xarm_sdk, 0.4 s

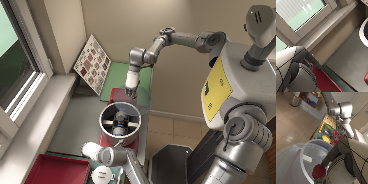R 475 -107 302, 0 0 -100, 12 99 0, 9, tips 16 32 133, 17 68 135, 7 47 75, -11 43 67. L 631 222 203, 17 -6 -98, -93 33 -17, 60, tips 10 2 134, 16 -103 136, 7 -46 80, -11 -43 71. Base. Camera 433 550 1101, 2 -65 -76, -99 -12 8
right.set_servo_cartesian([474.6, -106.6, 302.1, -179.9, -0.2, 173.3])
right.set_gripper_position(71)
right.move_thumb(15.6, 32.3, 133.4)
right.move_index(17.3, 67.5, 134.5)
right.move_middle(6.6, 46.8, 75.4)
right.move_ring(-11.1, 43.4, 66.7)
left.set_servo_cartesian([631.1, 222.2, 202.6, -169.9, 0.2, -109.8])
left.set_gripper_position(493)
left.move_thumb(10.0, 1.5, 134.1)
left.move_index(16.2, -103.1, 135.9)
left.move_middle(7.1, -46.5, 79.6)
left.move_ring(-10.8, -43.5, 71.1)
base.move(0.0, 0.0, 0.0)

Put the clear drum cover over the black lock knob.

right.set_servo_cartesian([515.4, -18.8, 306.0, -180.1, -0.3, 158.4])
right.set_gripper_position(0)
right.move_thumb(17.3, 52.5, 126.8)
right.move_index(19.9, 49.2, 128.1)
right.move_middle(6.7, 46.9, 70.6)
right.move_ring(-11.1, 45.0, 61.7)
left.set_servo_cartesian([631.7, 223.1, 201.9, -169.9, 0.1, -109.8])
left.set_gripper_position(490)
left.move_thumb(9.9, 1.0, 134.1)
left.move_middle(7.1, -46.5, 79.7)
left.move_ring(-10.8, -43.9, 71.5)
base.move(0.0, 0.2, 0.0)
